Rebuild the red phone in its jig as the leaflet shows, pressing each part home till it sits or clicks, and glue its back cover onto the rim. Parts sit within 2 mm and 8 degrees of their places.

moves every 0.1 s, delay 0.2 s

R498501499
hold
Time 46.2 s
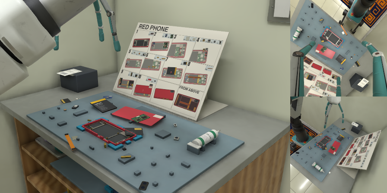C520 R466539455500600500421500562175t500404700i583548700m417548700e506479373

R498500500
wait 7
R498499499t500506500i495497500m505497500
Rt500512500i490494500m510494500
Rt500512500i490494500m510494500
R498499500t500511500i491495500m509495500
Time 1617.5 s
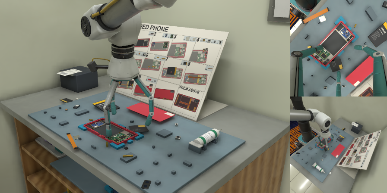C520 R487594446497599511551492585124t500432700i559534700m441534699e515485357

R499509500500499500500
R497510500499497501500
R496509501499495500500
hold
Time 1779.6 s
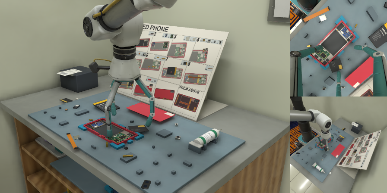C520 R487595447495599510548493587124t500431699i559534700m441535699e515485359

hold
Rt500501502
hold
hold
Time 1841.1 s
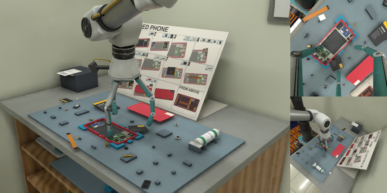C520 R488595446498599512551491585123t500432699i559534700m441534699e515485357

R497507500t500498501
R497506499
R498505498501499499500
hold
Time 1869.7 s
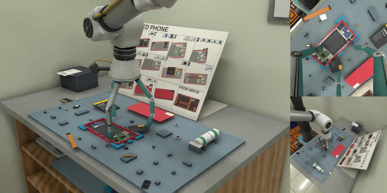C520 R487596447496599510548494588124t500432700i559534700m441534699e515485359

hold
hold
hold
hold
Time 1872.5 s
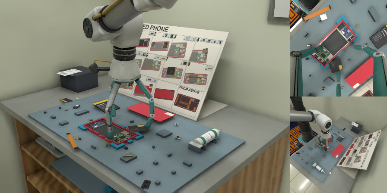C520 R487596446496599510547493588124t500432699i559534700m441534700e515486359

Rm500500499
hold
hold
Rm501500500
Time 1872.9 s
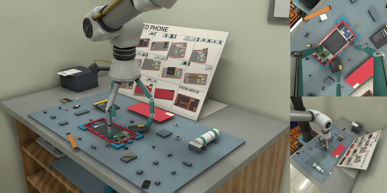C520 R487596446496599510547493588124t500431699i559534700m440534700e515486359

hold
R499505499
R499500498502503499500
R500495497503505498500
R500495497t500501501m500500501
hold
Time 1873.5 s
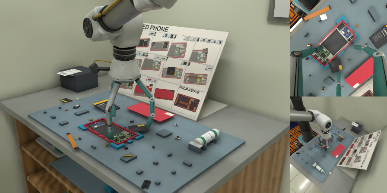C520 R487596446496599510548493588124t500431700i559534700m441534699e515486359

R499498499501501499500t500500499
R499500500
R499504500e500499506
R499509500500500501500
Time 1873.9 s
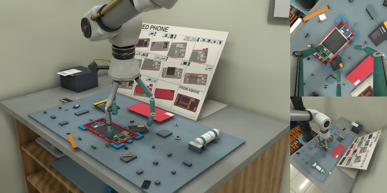C520 R488594446498599512551491585123t500432700i559534700m441534700e515486356

R497509501500497501500
R496507501499495501500
R496507501t500500501
R497506500
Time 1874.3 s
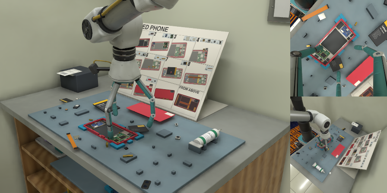C520 R488596446497599512551491586124t500431699i559534700m441534700e515485357

hold
R498505499502500499500
hold
hold
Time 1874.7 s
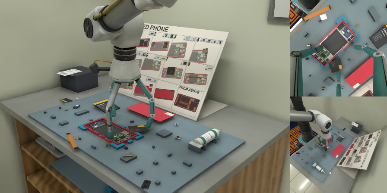C520 R487596446495599510547494588124t500432699i559534700m441534700e515485359

hold
hold
Rt500500501
hold
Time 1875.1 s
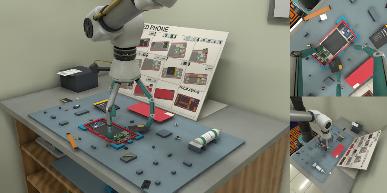C520 R487596447495599510547493588124t500431699i559534700m441534700e515485359

hold
hold
hold
hold
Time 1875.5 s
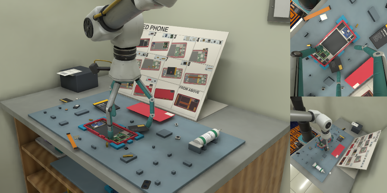C520 R487596447495599510547494588124t500431700i559534700m441534700e515485359

hold
hold
Rm500499499
hold
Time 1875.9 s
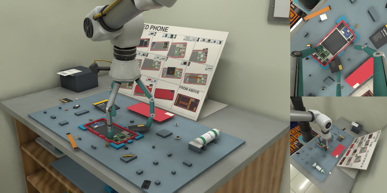C520 R487596447495599510547493588124t500431700i559534700m441535700e515485359

R498505498
R499500498502503498500t500501500
R500496497503505498500
R500495497503505498500m500500501
hold
R499498499t500499500
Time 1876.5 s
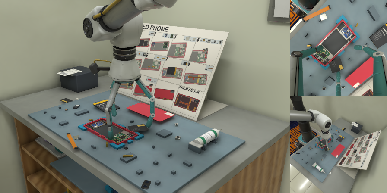C520 R488596446496599510549493587123t500432700i559534700m441534699e515485358

hold
R498505500500500500500
R498509500
R497510500499497501500
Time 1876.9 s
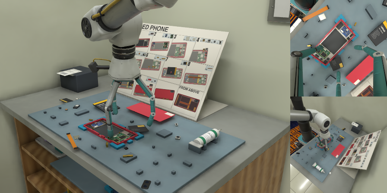C520 R488594446498599513551490585124t500432700i559534700m440534700e515485356

R497508501499495500500
R497507501
hold
hold
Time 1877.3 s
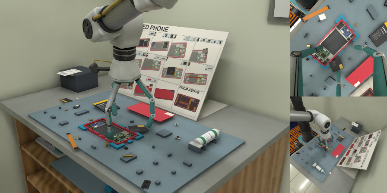C520 R488596446496599511549492587124t500431699i559534700m441534700e515485358

Rt500501501
hold
hold
hold
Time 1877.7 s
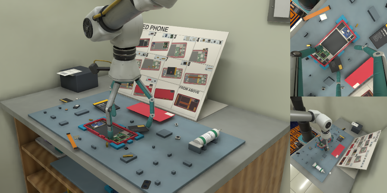C520 R487596447496599510548493588124t500431699i559534700m441534700e515485359

hold
hold
hold
hold
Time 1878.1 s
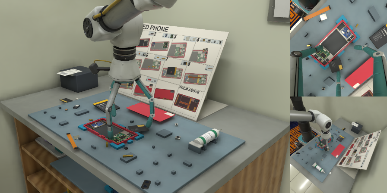C520 R487596446496599510548494588124t500432700i559534700m441534700e515485359

hold
hold
hold
hold
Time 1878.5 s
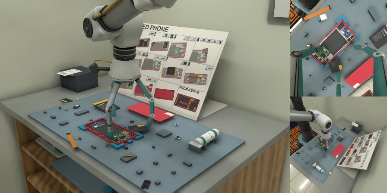C520 R487596447496599510548493588124t500431700i559534700m441534700e515485359

hold
Rm501500499
R498505498
R499500498502502499500t500501500
R500496497503504498500
R500495497503505498500
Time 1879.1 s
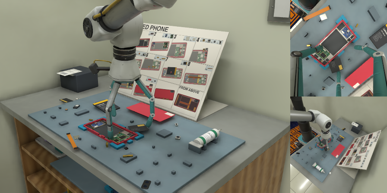C520 R487596446496599510548493588124t500432700i559534700m441535699e515485359

R500495498m500500501
Rt500499500
R499500500
R498505500500500500500
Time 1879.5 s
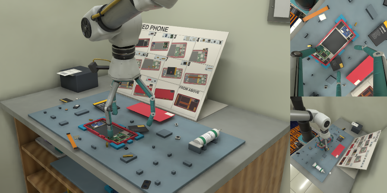C520 R488594446498599512552491585123t500432700i559534700m441535699e515485356

R498509500499499501500
R497510501499497501500
R497507502500495500500
hold
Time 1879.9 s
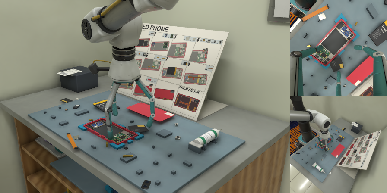C520 R488595446497599512551491585124t500431699i559534700m441535700e515486357

R497506500501497499500
Rt500502501
hold
hold
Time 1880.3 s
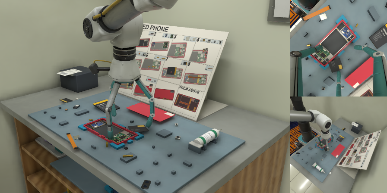C520 R487596447496599510547493588124t500431699i559534700m441535700e515486358

hold
hold
hold
Rt500502501
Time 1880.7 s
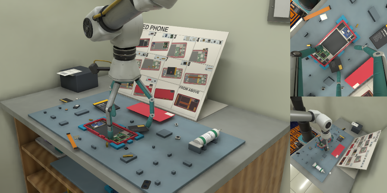C520 R487596447496599510547493588124t500431699i559534700m441535700e514486359

hold
hold
hold
hold
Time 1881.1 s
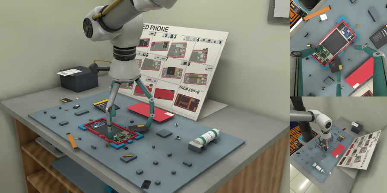C520 R487596447496599510547493588124t500431699i559534700m441535700e514486359

hold
Rm499499500
Rt500503501
hold
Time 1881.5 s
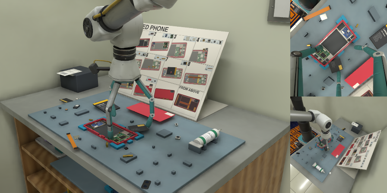C520 R487596447496599510547493588124t500431699i559534700m441535700e514486359

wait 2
R499504498503503498500
R500503497503505498500
R500503497503505498500
R500503498503503498500m501500500
hold
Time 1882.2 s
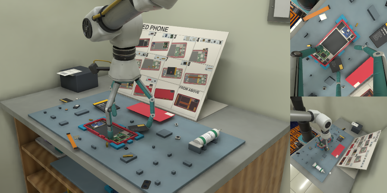C520 R488596446497599510550493586124t500432700i559534700m440534700e514486358

hold
hold
R499500500e501497501
R499497500501500499500
R499496500t500502500
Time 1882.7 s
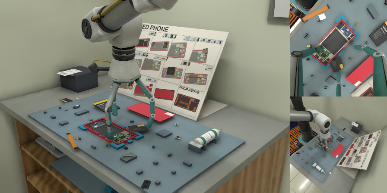C520 R488595446497599511551492586124t500432700i559534700m441534700e514486357

Rt500500499
Rt500498499
hold
R498505500500500501500
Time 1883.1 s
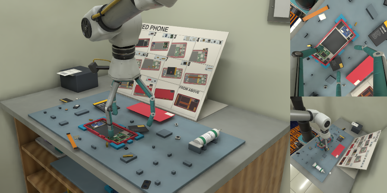C520 R488594446498599512551491586122t500434700i559534700m441534700e515485357

R498509500
R497510501500497501500
R497507501500495500500
R496506501500495500500
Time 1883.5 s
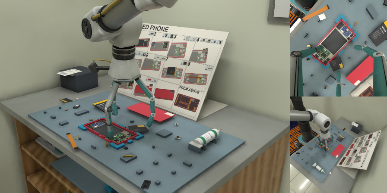C520 R488595446497599512551491585123t500432699i559534700m441534700e515485357

R497506500t500500501
hold
hold
Rt500500501
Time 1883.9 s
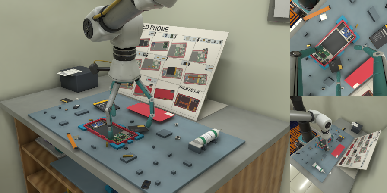C520 R487596447496599510547493588124t500432699i559534700m441534700e515485359

hold
hold
hold
hold
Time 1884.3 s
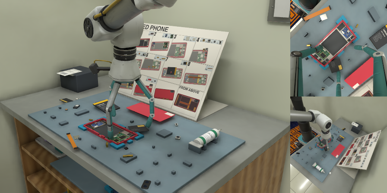C520 R487596447495599510547494588124t500432699i559534700m441534700e515485359

hold
hold
hold
hold
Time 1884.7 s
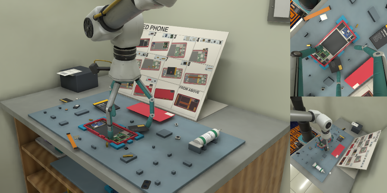C520 R487596447495599510547494588124t500432699i559534700m441534700e515485359

hold
hold
hold
hold
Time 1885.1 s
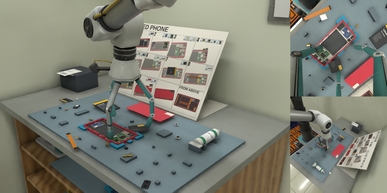C520 R487596447495599510547494588124t500431699i559534700m441534700e515485359

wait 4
R498505498
R499500497502503498500t500501501
R501495496503505498500
R501495497503505498500
R500496498
